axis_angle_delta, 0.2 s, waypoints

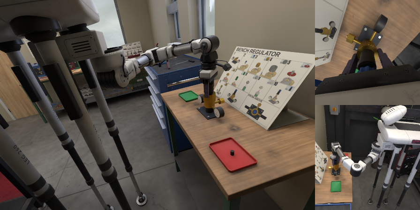R 659 -28 964, -1 1 -100, -76 -65 0, 58. Base. Camera 309 -633 1282, 12 88 -46, 96 -22 -17

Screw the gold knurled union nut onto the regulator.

position: 0.2 -0.1 -0.1; rotation: -0.71 -0.29 0.64 0.3; gripper: 4.8
base: 0.0 0.0 0.0
